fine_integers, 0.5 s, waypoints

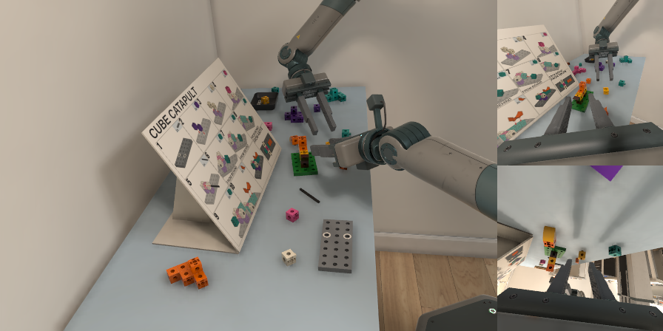R 325 -502 55, 1 85 -53, -100 1 0, 41. L 398 -333 97, 18 -89 -41, -98 -19 0, 42. Base. Camera 763 465 584, -19 -84 -51, -96 28 -10
32501,-50159,5478,-15914,16162,8885,4105,39784,-33255,9662,16844,-13846,10904,4170,0,0,0

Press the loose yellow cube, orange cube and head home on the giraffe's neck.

36866,-53568,9450,-18696,20250,4674,4105,39774,-33217,9675,16843,-13845,10907,4170,-4,-1,-3
